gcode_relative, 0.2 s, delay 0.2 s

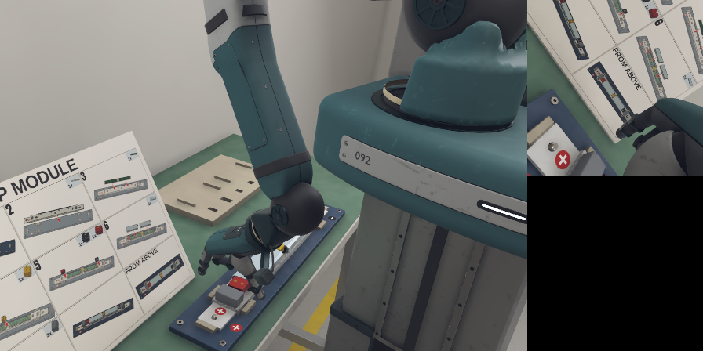R 35 -290 66, -24 -8 -97, 23 -97 2, 71, tips 16 -12 123, 18 104 125, 6 44 70. Base. Camera 558 177 606, -71 -56 -43, -65 75 9

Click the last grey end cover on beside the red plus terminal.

G91 G1 X0.3 Y0.0 Z22.1 A0.0 B0.0 C0.0 S72.6
